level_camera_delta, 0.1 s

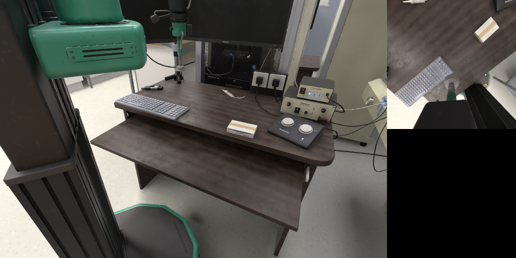R -54 219 816, -1 100 0, 42 0 -91, 40. Camera 1168, 0 53 85, 100 0 0

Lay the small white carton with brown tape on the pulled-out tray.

R541530482500500499500
